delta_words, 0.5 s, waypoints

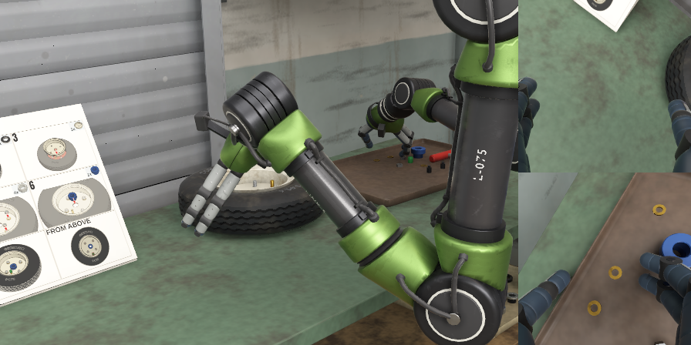R 301 470 1748, 14 76 63, 93 11 -35, 69, tips 0 -44 146, 12 43 147, -12 42 147. L -83 353 1049, -46 81 36, 37 -20 91, 126, tips 0 75 146, 12 -74 146, -12 -74 146. Base. Camera 505, -1 29 96, 100 4 0

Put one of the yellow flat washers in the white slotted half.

R left 7 down 2 near 47 tipaway 0 open 1t500500500i500500500m500502500 L right 0 tipaway 0t500499500i500500500m500500500
